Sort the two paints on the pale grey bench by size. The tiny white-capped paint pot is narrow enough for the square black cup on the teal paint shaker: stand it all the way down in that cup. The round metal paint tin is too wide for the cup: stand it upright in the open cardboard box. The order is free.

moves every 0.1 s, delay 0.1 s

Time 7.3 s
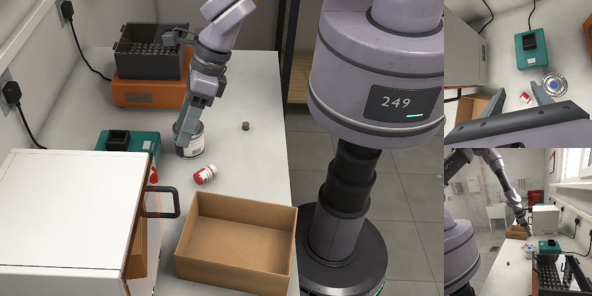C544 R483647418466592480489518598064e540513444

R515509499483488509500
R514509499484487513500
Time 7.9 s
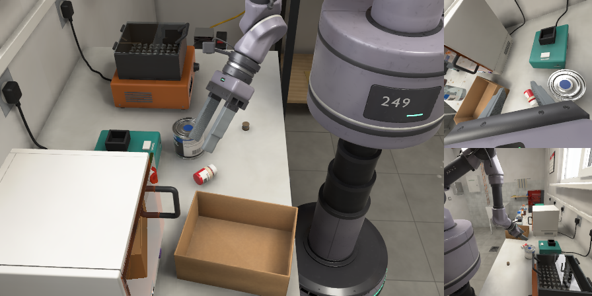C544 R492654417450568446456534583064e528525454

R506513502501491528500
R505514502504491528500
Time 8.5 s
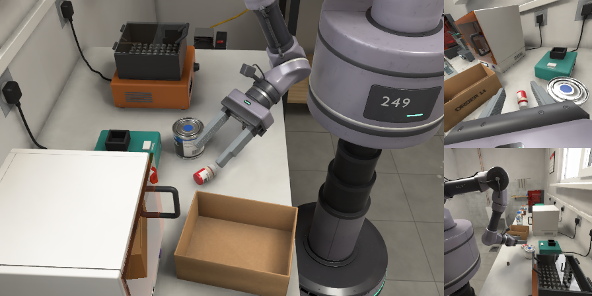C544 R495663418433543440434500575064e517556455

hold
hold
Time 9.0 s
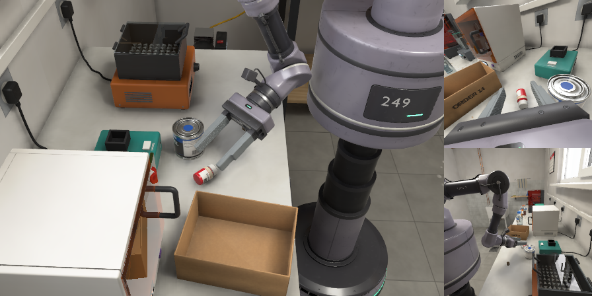C544 R496665418432542440434500575064e517562455

R500521500
R501521500
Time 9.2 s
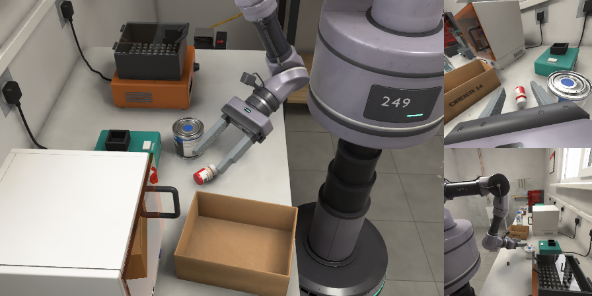C544 R495670419433542439432500574064e516566456

R501517500
R500512501
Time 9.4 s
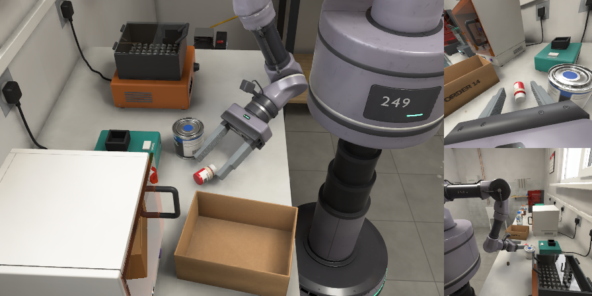C544 R495674418433542439432500574064e516571456

R500506501
hold
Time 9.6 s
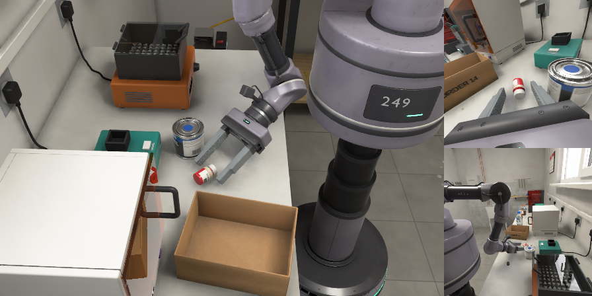C544 R495676419433542439432500574064e516572456

R500500500
R500500500500499500460
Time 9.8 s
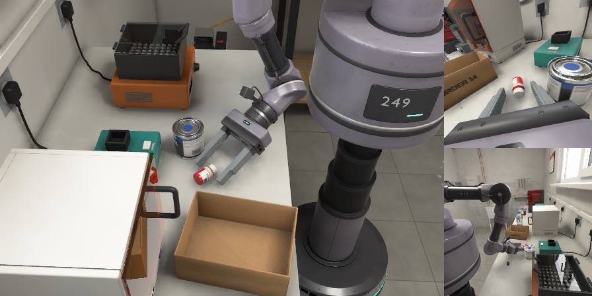C544 R495676419433542439432500574064e516572456

R500500500500499500460
R500500500500500500460
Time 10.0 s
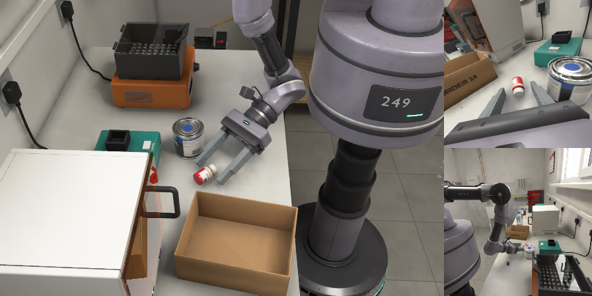C544 R495677419434542438432500573064e516572457

hold
hold
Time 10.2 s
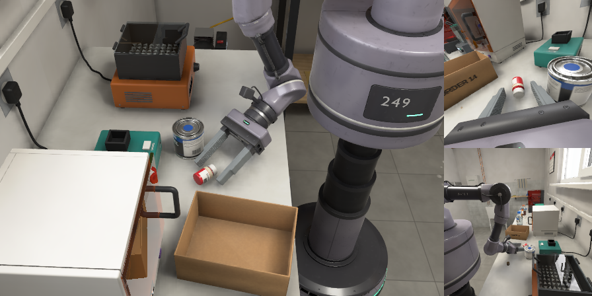C544 R495676419433542438432500573049e516572457

R500500500500500500460
R500500500500500500471
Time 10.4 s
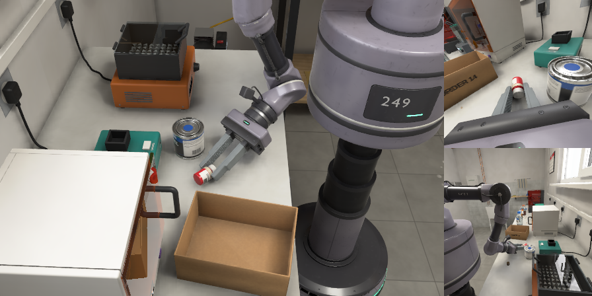C544 R495676419433542438432500573028e516572457

hold
hold
hold
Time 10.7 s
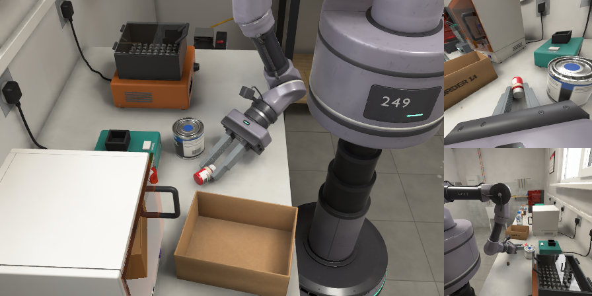C544 R495676419433542438432500573028e516572457

hold
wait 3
R500491500
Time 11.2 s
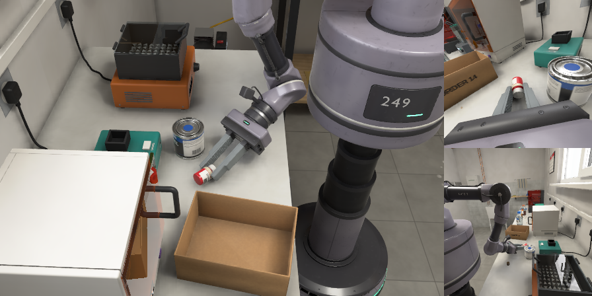C544 R495676419433542438432500573028e516572457

R500480500
R500471500500501499500
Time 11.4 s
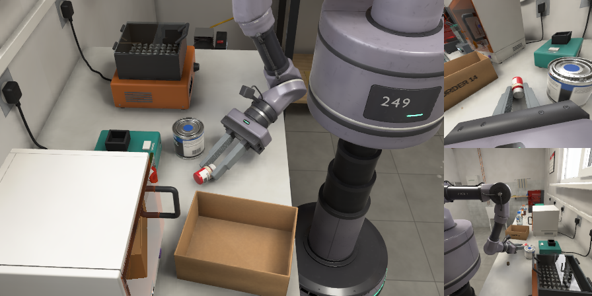C544 R495675419433542439432500573028e516570456

R499466500500502497500
R497471500500504493500
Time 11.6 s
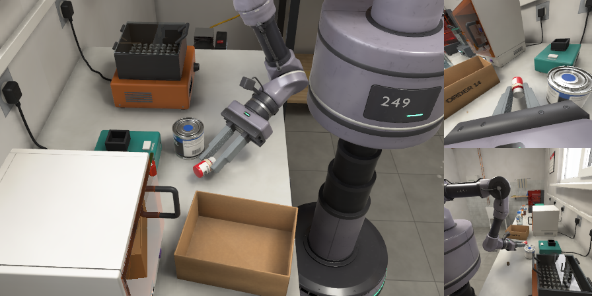C544 R495667419433544440433501574027e517558456

R497480501501507489500
R497484502501510487500
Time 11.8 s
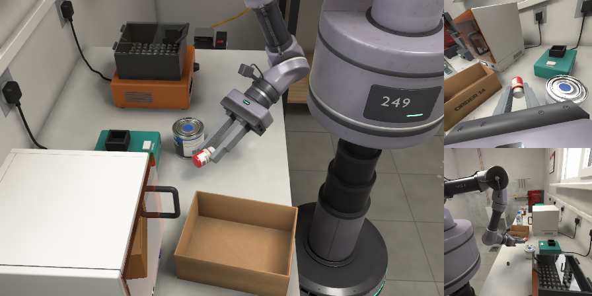C544 R495661419434548442436505577027e519549453

R497486502501512487500
R496487503501513487500
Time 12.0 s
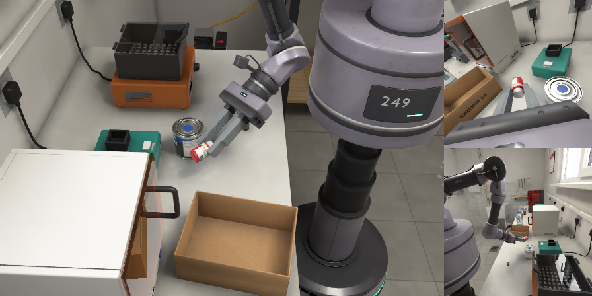C544 R494657420435555448443511582027e522540450

R495487503500513487500
R494487503499514488500
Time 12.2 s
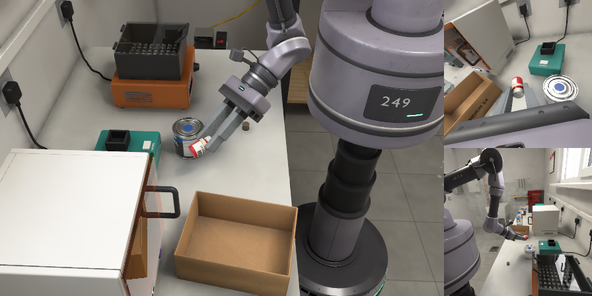C544 R493654420436562454453516587027e527532448

R494487503499515489500
R493488503498515489500
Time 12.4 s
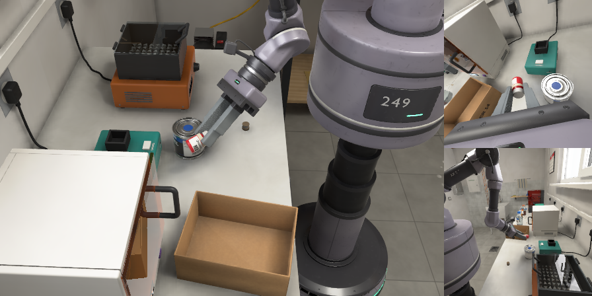C544 R492652421437567460464521591027e531525446

R492489503497515490500
R491490503497515491500
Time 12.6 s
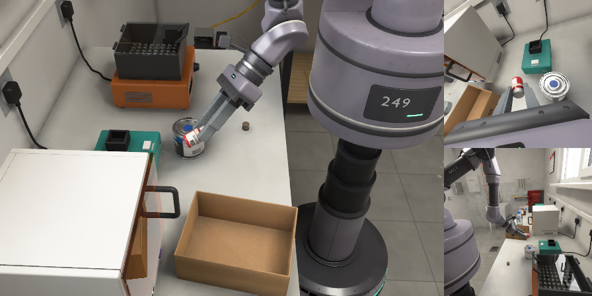C544 R490649422438571466477525594027e535520445

R491490503497515491500
R490491503496516491500
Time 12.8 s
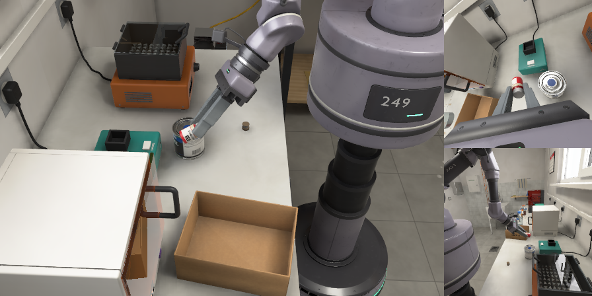C544 R489647422440574471490529595027e538516445

R490493503496516492500
R490494503495515492500
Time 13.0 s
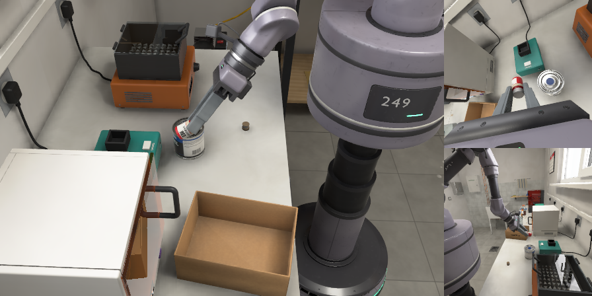C544 R486645423441577476504533594027e540513445

R490495503495515492500
R490496503495515492500
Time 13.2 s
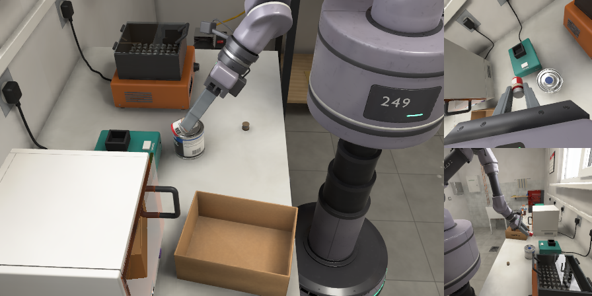C544 R484644424444580479517536592027e541512446

R490497502495515492500
R490497503494515492500
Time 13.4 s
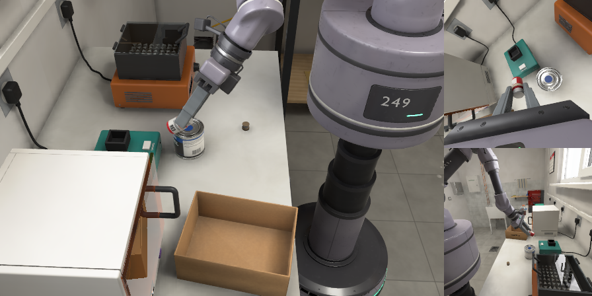C544 R482643424446582481527538589027e542511446

R490498503494515492500
R490498503494514492500
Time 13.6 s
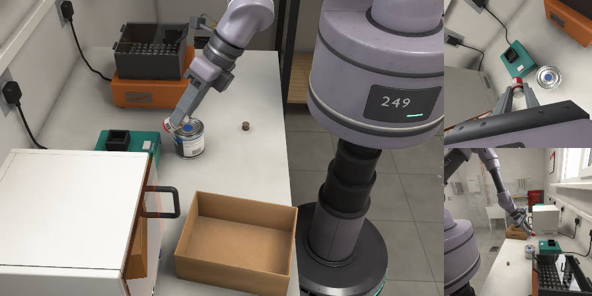C544 R480643425450585484542540581027e542511447

R490499502494514492500
R490499502494515492500
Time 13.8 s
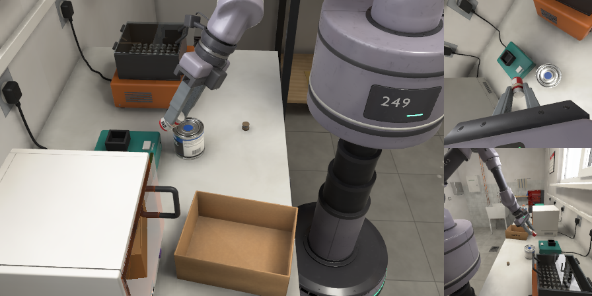C544 R477642425454587486554541574027e541511448

R491500502493514492500
R491500502494514493500
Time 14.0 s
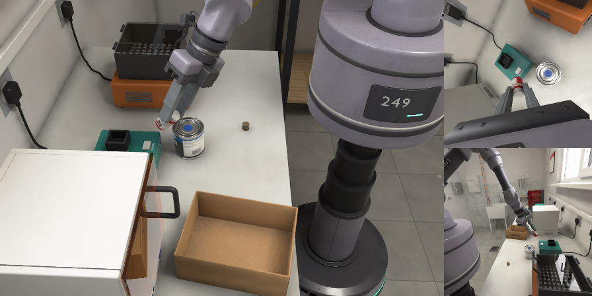C544 R475642426458590486564540565027e540512449

R491500502493513493500
R492500501493513492500
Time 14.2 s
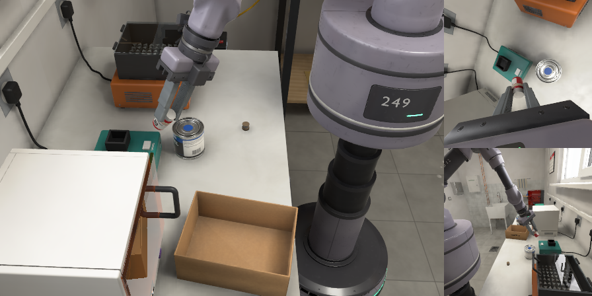C544 R473642426461591486573539556027e539513450

R491500501493513492500
R491500501492514492500
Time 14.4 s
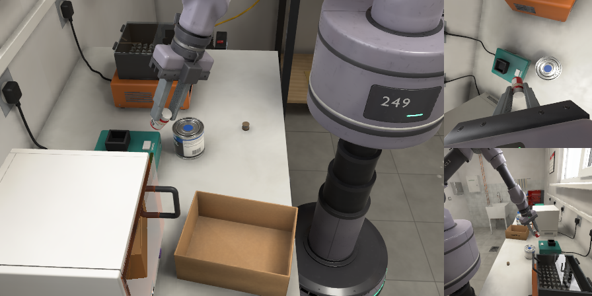C544 R472643427466593485581537545027e537514451

R491500500492514492500
R491500500492513491500
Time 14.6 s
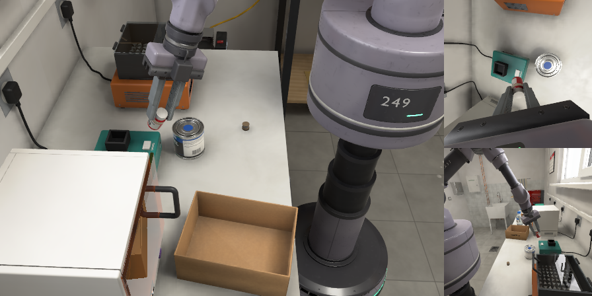C544 R470643427469594483586535537027e537515452

R491500501492513491500
R491500501492513491500
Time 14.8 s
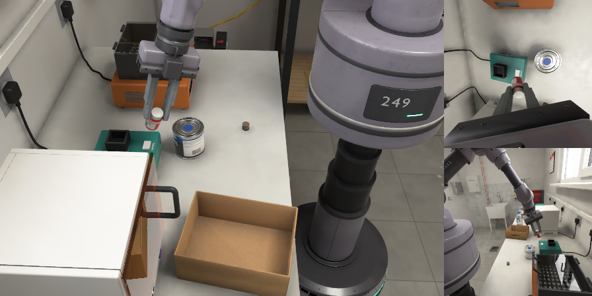C544 R468643427474595481592531526027e535517453

R491500501492513491500
R491500500491513491500
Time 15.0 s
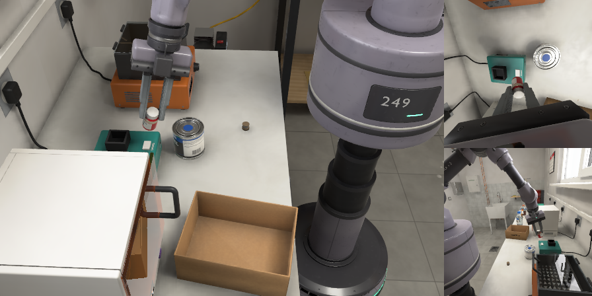C544 R466643427480595477597523511027e532520455

R491500500491513491500
R491500500491513491500
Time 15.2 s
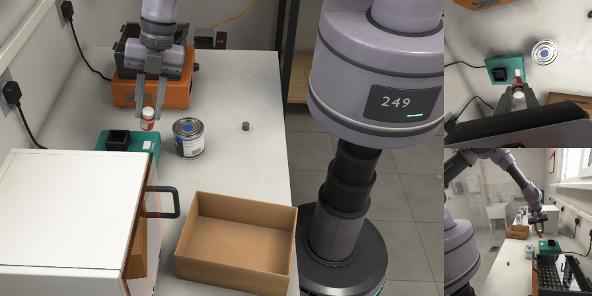C544 R464643427483595473598519502027e531521456

R491500500491512491500
R488500500491512492500
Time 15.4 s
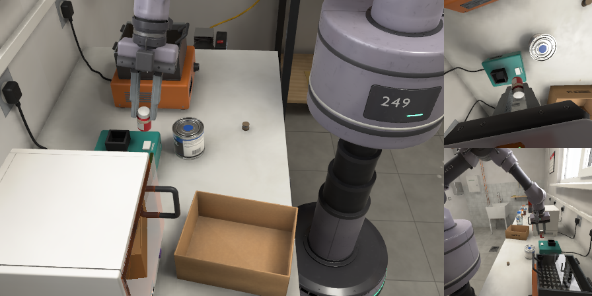C544 R462643427488594467599509489027e527526459

R486500501492511493500
R484501502494507497500
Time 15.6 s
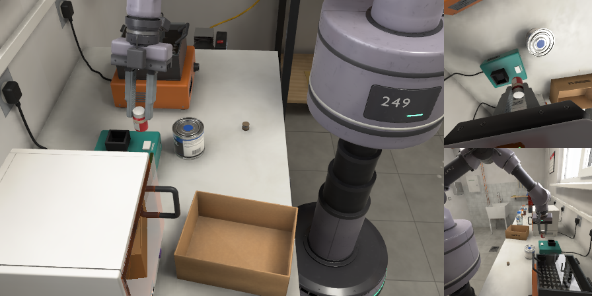C544 R459643427490592462598502479027e525529461

R483503503497504501500
R489502502
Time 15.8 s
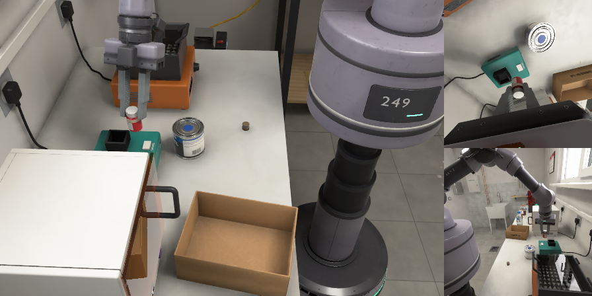C544 R455643428490591459597499475027e523532462

hold
hold
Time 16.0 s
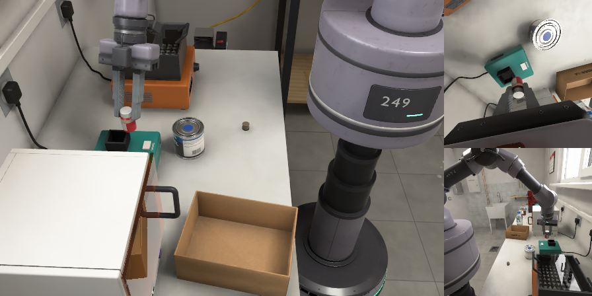C544 R453644428489591459597500474027e523533462

R492501501
R484504502500501500500
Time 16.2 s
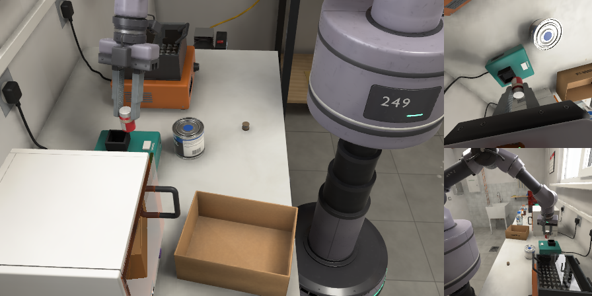C544 R453644428489591459597500474027e523532462

R483509502
R485513502500502501500
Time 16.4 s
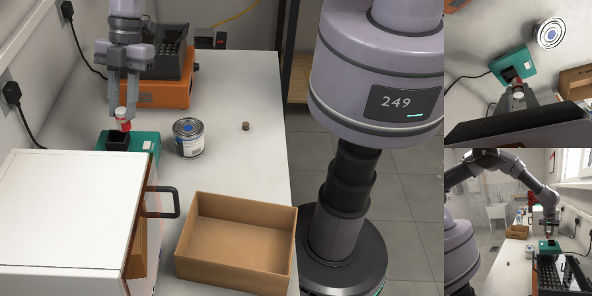C544 R449645428489591459596500474027e521538463

R491514501
R497513500
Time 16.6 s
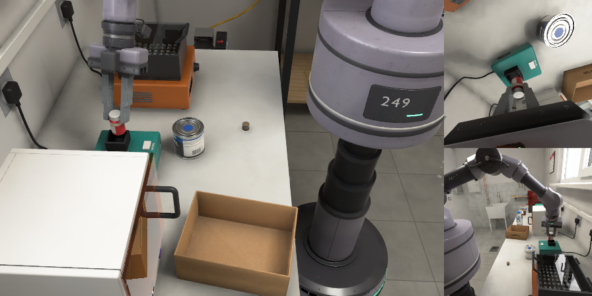C544 R447647429489591460596500473027e520541463

R500513500
R500512500
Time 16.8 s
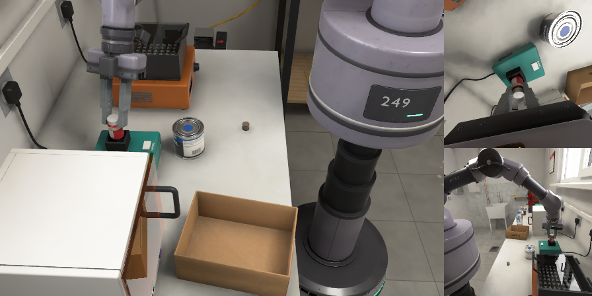C544 R446651429488591460596500472027e519544463

R500512500
R500510500
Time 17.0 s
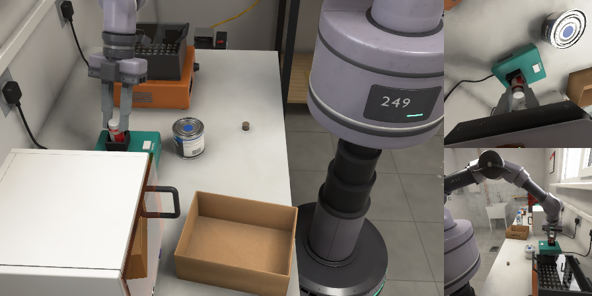C544 R446653429488591460596500472027e519545463

R500505500
hold
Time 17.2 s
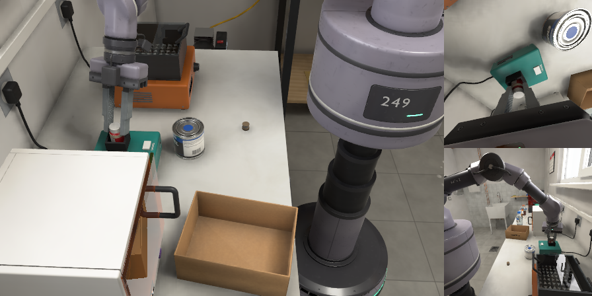C544 R446656429488591460596501472027e518547463

hold
hold
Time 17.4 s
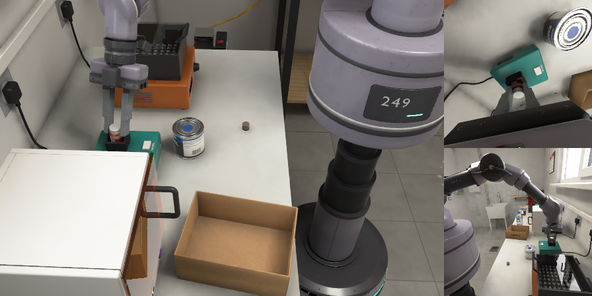C544 R446656429488591460596501472027e518547463

R500500500500500500525
hold
hold
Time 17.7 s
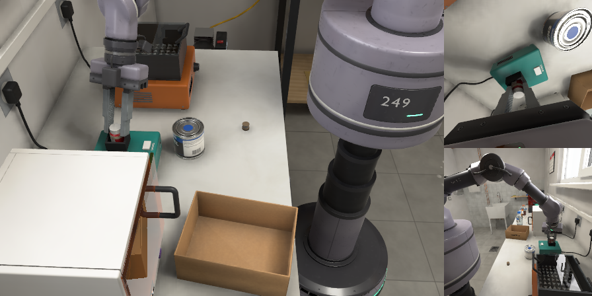C544 R446656429488591460596501472027e518547463

hold
R500499500
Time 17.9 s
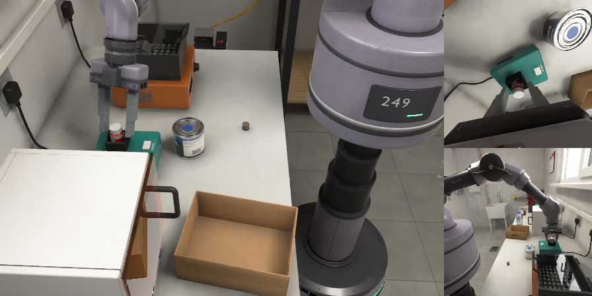C544 R446656429488591460596501472052e518547463

R500492500
R501483501
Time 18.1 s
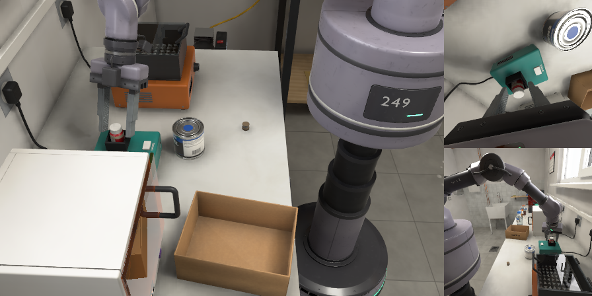C544 R446656429488591460596501472052e518546463

R506474502500501499500
R512472503501503498540
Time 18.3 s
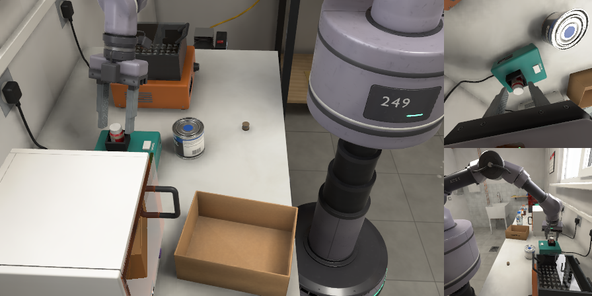C544 R446651429487591460596501472052e520540463

R517480505504507497540
R519489507506512496540
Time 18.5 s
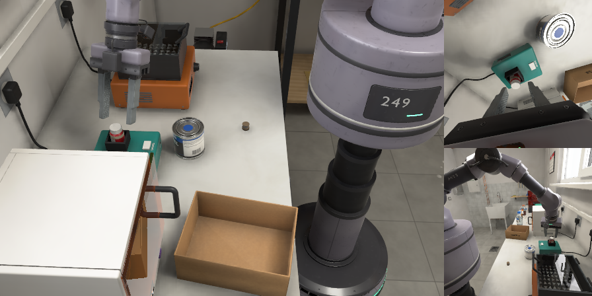C544 R449644430487591461595500468052e523533462

R520495507507515497540
R521498507507516498540
